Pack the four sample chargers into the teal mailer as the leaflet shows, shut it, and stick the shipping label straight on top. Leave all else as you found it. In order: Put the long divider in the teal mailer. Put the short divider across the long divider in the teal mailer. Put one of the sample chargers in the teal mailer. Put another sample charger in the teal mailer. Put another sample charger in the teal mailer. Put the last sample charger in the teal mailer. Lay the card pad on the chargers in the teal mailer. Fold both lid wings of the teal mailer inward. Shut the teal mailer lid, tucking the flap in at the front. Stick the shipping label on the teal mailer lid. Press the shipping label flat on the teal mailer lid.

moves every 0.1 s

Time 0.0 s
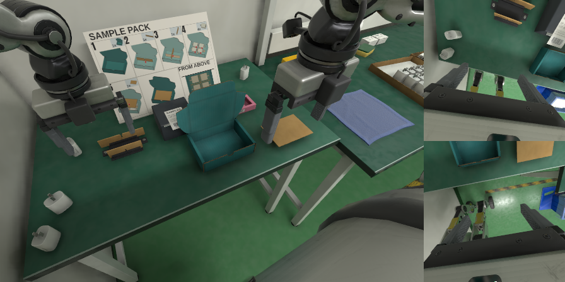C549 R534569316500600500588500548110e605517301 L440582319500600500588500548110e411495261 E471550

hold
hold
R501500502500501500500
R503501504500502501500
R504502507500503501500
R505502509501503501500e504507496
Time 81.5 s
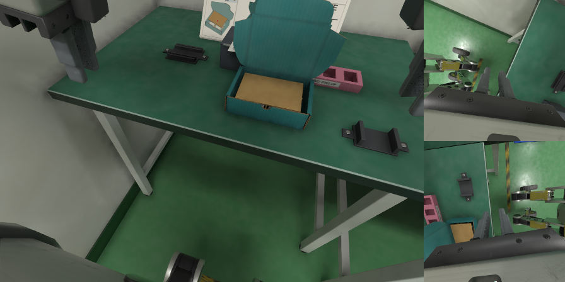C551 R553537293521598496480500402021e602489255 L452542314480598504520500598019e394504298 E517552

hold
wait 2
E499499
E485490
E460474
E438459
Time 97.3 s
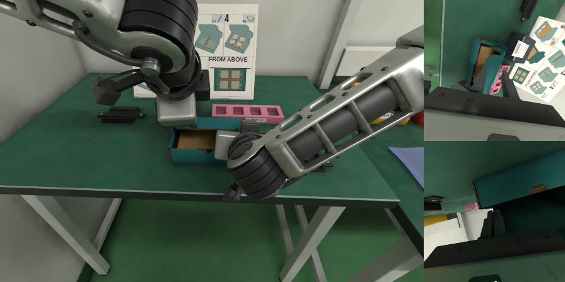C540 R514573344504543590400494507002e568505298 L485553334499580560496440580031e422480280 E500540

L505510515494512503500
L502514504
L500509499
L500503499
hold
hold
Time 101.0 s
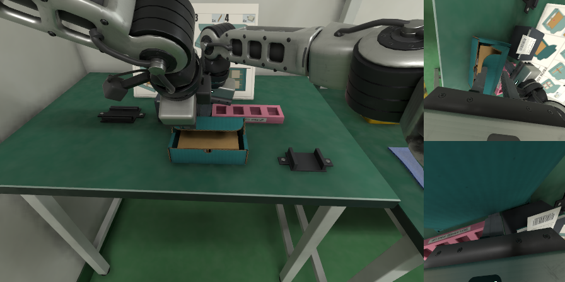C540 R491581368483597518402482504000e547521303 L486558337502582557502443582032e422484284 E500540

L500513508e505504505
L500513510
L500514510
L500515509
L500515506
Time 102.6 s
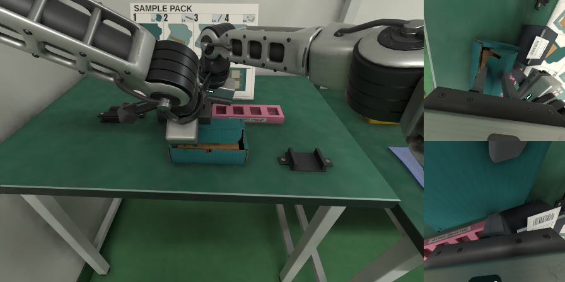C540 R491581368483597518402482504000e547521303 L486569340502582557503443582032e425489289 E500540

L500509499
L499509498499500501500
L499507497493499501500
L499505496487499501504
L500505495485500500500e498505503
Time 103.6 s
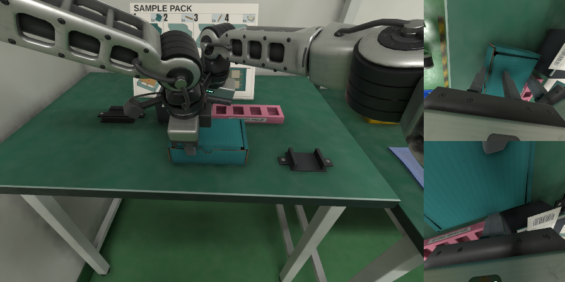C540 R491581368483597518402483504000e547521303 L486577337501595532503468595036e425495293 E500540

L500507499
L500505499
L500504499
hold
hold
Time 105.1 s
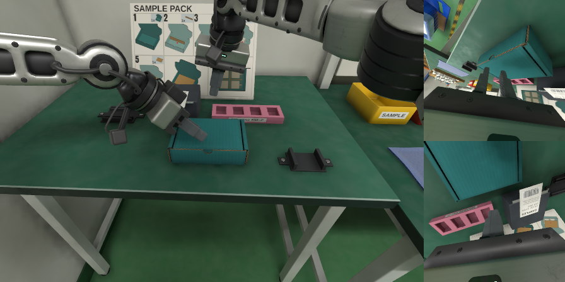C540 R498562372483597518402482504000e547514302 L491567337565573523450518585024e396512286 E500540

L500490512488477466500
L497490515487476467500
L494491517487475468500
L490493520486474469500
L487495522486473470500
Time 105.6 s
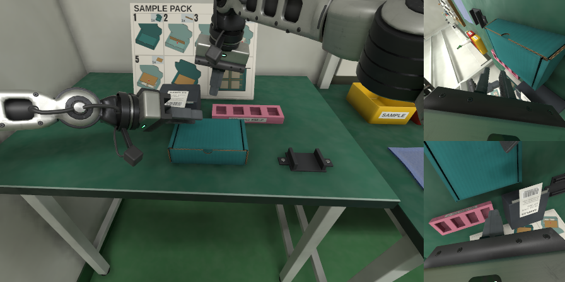C540 R498562372483597518402482504000e547514302 L488562345582533546446570547022e387524280 E500540

L483499523486471471500
L478502524486470473500
L473507525485469475500
L471511523486469478500
L471513519487471481500
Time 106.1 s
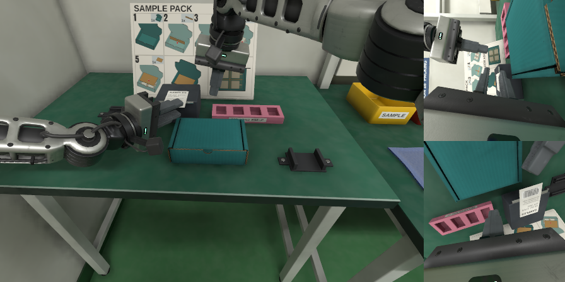C540 R498562372483597518402482504000e547514302 L476565358556514582476597499022e389525282 E500540

L477511513490478486500
L484508508494485492500
L492504504497492496500
hold
L500500500
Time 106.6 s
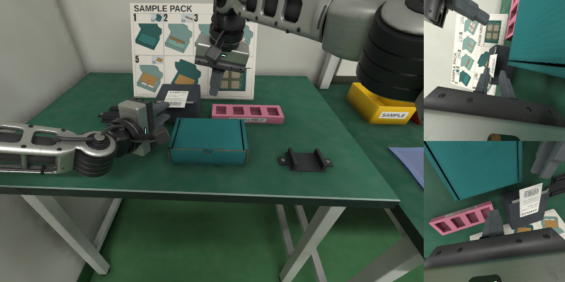C540 R498562372483597518402482504000e547514302 L468569362536517592494599484022e390527283 E500540

hold
hold
L503501508
L507502516
L508503518
L506503515
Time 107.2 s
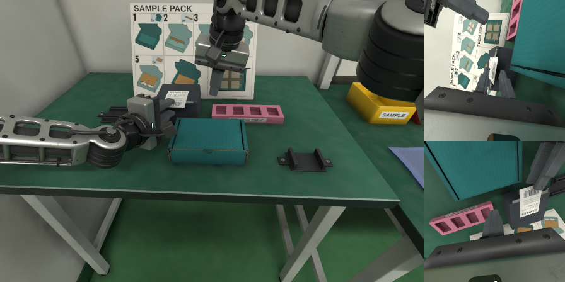C540 R498562372483597518402483504000e547514302 L471570369536517592494599484022e393528287 E500540

L503502509
hold
L500500500
L500500500500500500497
L500500500
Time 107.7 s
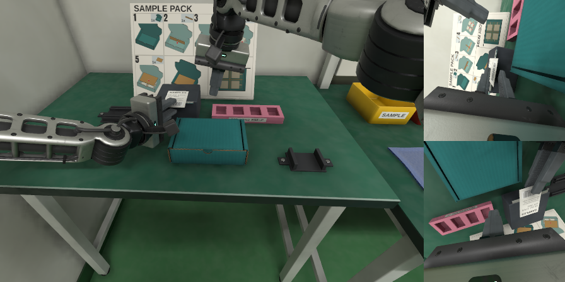C540 R498562372483597518402482504000e547514302 L471570370536517592494599484019e395529288 E500540

L500500500500500500497
hold
L500500500500500500497
hold
L500500500500500500497
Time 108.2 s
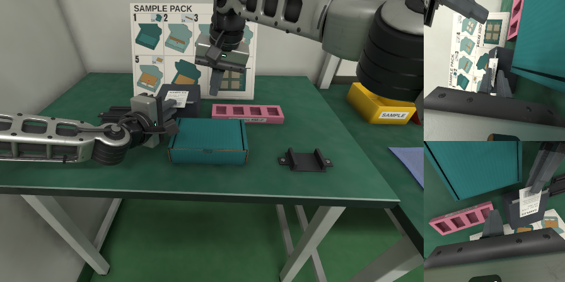C540 R498562372483597518402482504000e547514302 L471570370536517592494599484010e395529288 E500540

hold
L500500500500500500497
hold
L500500500500500500497
hold
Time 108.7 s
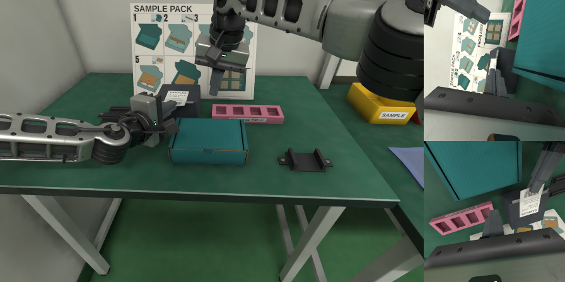C540 R498562372483597518402482504000e547514302 L471569370536516592494599485000e395529288 E500540

hold
hold
R498498495499500500500 L500500500494500501500
R495496489498499500500 L500495500488500501500e502473499
R493493482498499500500 L500489501484501501500e505461498
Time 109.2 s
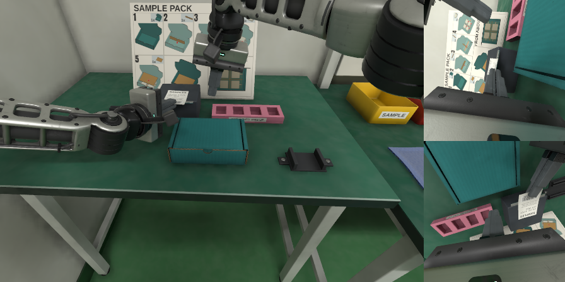C540 R496561368483597516402483503000e548513302 L471568370536527589493596474000e395523288 E500540

R491492477497499500500 L501483501484501501500e509455497
R493493480 L502478496491500502500e507463495
R495496486498500500500 L505480488500500504500e500483494
R497498493 L510493476509501508500e495506498
L516505465514502511500
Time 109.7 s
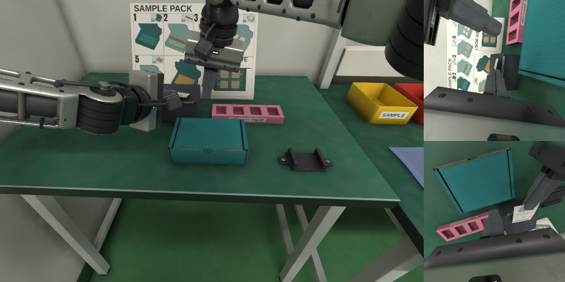C540 R493559361483598513402483503000e552509301 L475560363535532588484594472000e397511286 E500540

L523509461512502510500
L529508463505501505500
R500500500 L534508467493500496500
L535506470484499489500e521496512
L527503476484498489500e517494508
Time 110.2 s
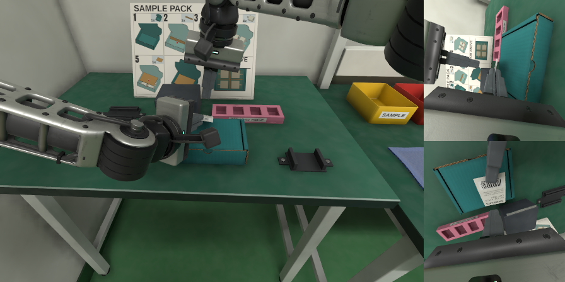C540 R493559361483598513402483503000e551509301 L491564344536537585487593465000e405514292 E500540

L517502482488498492500
L508502491494499496500
hold
L500500500
L500500500500500500500
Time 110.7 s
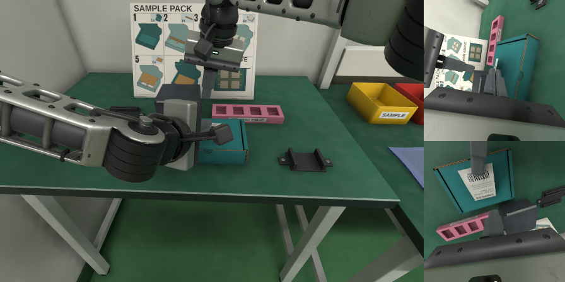C540 R493559361483598513402483503000e551509301 L494565340537542583492590458000e408513294 E500540

hold
hold
R500509500 L500505501
R500519500 L500510501
R500528500 L500514502
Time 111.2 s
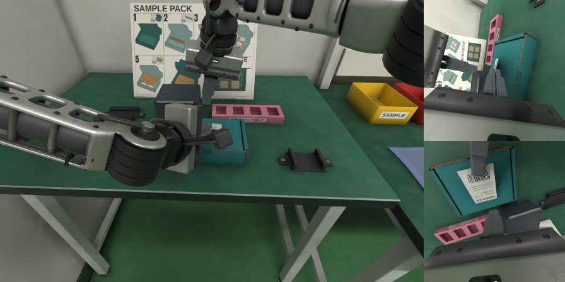C540 R493563361483598513402483503000e552510301 L495567341537542583492590458000e408515294 E500540

R499530499 L500514502
R500526499 L500512501
R500519499 L500510501
R500514500
R500511500 L500502500
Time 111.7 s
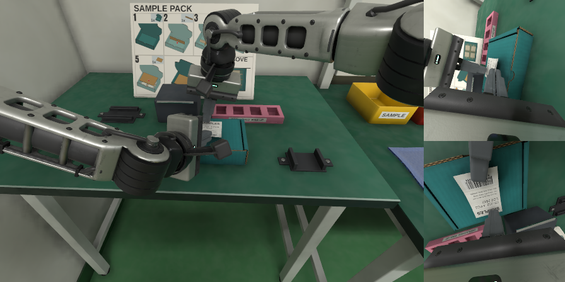C540 R493576360483598513402483503000e553516303 L495573341537542583492590458000e409519295 E500540

R500506500
L500500500500500500512
hold
hold
hold
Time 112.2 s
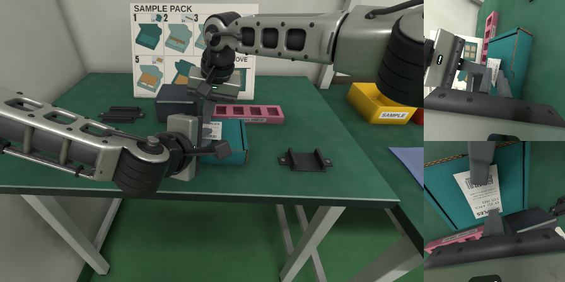C540 R493576361483598513402482503000e554516303 L495573341537542583492590458012e409520296 E500540

hold
hold
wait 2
L500500501
hold
hold
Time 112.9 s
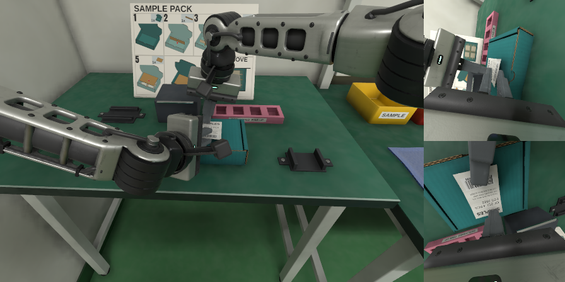C540 R493576361483598513402482503000e554516303 L495573342537542583492590458012e409519296 E500540

hold
L497497493
L493495485e495494496
L491501481
R500503499 L491510481
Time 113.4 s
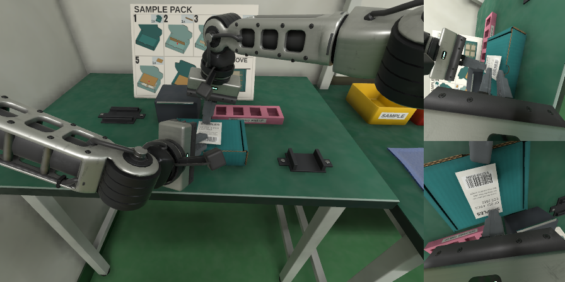C540 R493577361483598513402482503000e554517303 L492573335537542583492590458012e406519294 E500540

R500503494 L492515490
R500503488 L494516499
R499503482 L497511502
R499503480
R499503479
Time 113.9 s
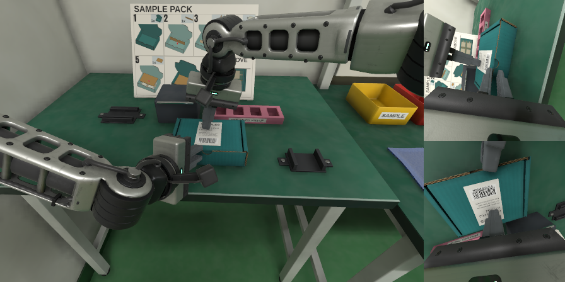C540 R493577354483598514402482503000e558514302 L489578333537542583492590458012e404524294 E500540

R499503479e507491497
R499503479
R498503480
R499502482
R499501485 L500499500
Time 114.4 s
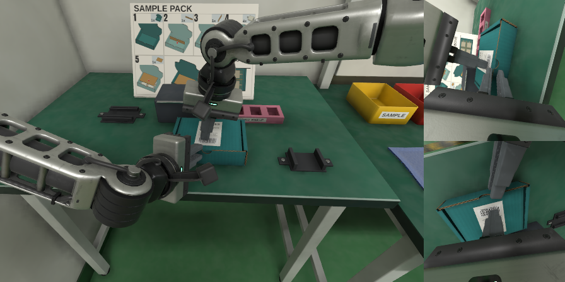C540 R493577344483598513402483503000e562510300 L489578334537542583492590457012e404523294 E500540

R500494492 L497496494
R501486498500500500540 L494491487500500500540e493493495
R504477500500500500540 L489480484500500500540e489483490
R510471500499500500540 L485470486500500500536
R521471499500499500529 L484462496
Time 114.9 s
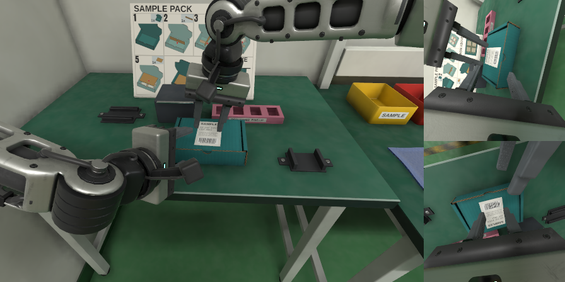C540 R496566342483598513402483503054e565505298 L484567327537542583492590458060e399517289 E500540

R531476499 L485458506
R534479499500500500500 L486457510
R530483499 L486459509e482476471
R522488499 L489468508e488480477
R515492499 L493478506e493489485
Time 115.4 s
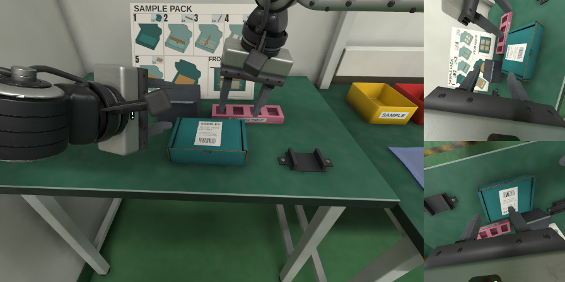C540 R511557342483598513402483503060e579501293 L477546332537542583492590458060e389504274 E500540

R508496500 L496489503
hold
R500500500
hold
hold
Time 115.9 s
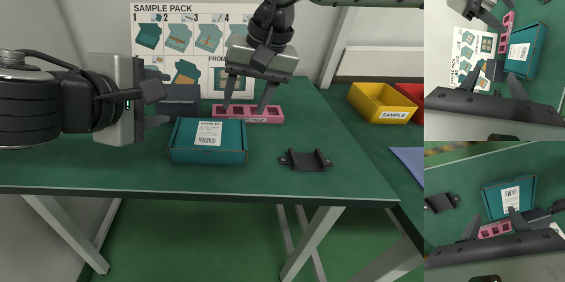C540 R513556341483598513402483503060e580501292 L476544332537542583492590458060e388503272 E500540

hold
hold
hold
hold
hold
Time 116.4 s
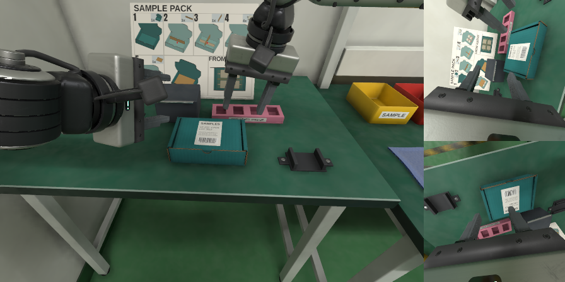C540 R512556341483598513402483503060e580501292 L476545332537542583492590458060e388503272 E500540

done
